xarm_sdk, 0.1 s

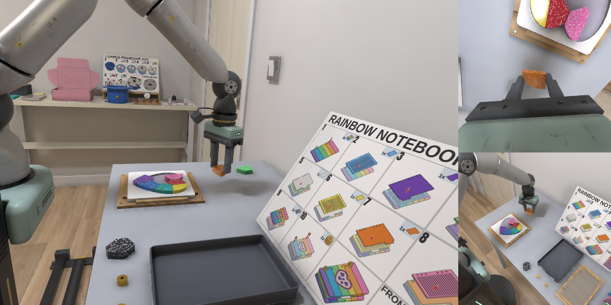R 60 -535 69, 0 0 -100, 90 44 0, 46. Base. Camera -684 -317 349, 91 -29 -29, -28 -96 8
arm.set_servo_cartesian([59.9, -535.5, 69.4, 179.9, -0.1, 116.4])
arm.set_gripper_position(354)
base.move(0.0, 0.0, 0.0)

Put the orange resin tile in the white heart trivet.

arm.set_servo_cartesian([76.7, -503.8, 71.5, 179.9, 0.0, 135.9])
arm.set_gripper_position(308)
base.move(-0.1, 0.0, 0.0)
